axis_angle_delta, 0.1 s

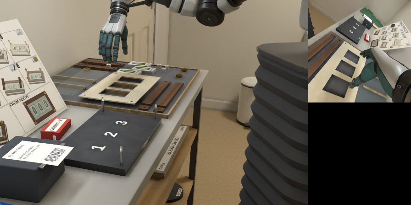R 446 -500 132, -6 4 -100, 50 86 0, 96, tips 15 -12 123, 21 106 124, 4 106 125, -13 107 122, -28 104 102. Base. Camera 649 740 434, -24 -90 -35, -97 25 3

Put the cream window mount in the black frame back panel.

position: -0.1 0.0 0.0; rotation: 0.41 -0.86 -0.30 0.1; thumb: 0.0 0.0 0.0
base: 0.0 0.0 0.0
